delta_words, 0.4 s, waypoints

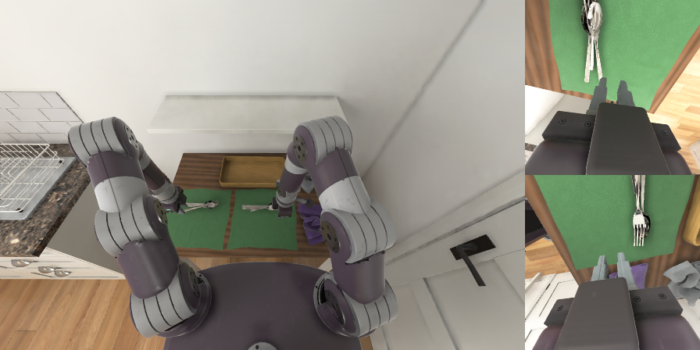R 83 731 367, 0 100 7, 0 -7 100, 20. L -344 733 389, 0 99 11, 0 11 -99, 22. Base. Head 0 52. Camera 838, 0 79 61, 100 0 0

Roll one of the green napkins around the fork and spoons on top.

R right 10 down 15 away 54 tipnear 1 open 4 L right 90 down 14 away 44 tipnear 2 open 5 B500500500
